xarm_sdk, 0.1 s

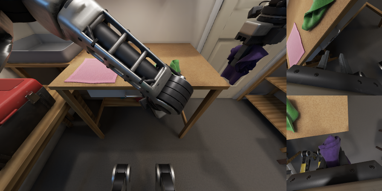R 446 -352 250, 0 -1 -100, 9 -100 1, 23. L 373 -16 129, 61 19 -77, -62 -49 -61, 32. Base. Head 0 47. Camera 120 0 424, 68 0 -73, 0 -100 0
right.set_servo_cartesian([445.8, -351.6, 249.8, 179.5, 0.3, 5.3])
right.set_gripper_position(175)
left.set_servo_cartesian([372.9, -15.6, 128.9, -141.6, -10.5, -60.0])
left.set_gripper_position(246)
base.move(0.0, 0.0, 0.0)
head.move(0.0, 47.0)

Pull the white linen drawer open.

right.set_servo_cartesian([445.8, -351.5, 250.0, 179.5, 0.3, 5.4])
right.set_gripper_position(153)
left.set_servo_cartesian([382.3, -4.8, 100.5, -131.3, -6.6, -75.1])
left.set_gripper_position(269)
